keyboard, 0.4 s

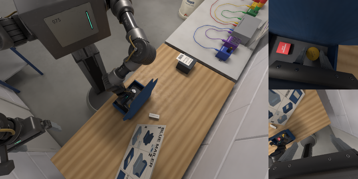R -330 483 51, 0 100 0, -85 0 -53, 110. L -32 868 300, 41 85 -33, -63 0 -77, 43. Base. Camera 927, -1 90 44, 100 2 0

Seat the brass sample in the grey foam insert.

L> f12 s1 x11
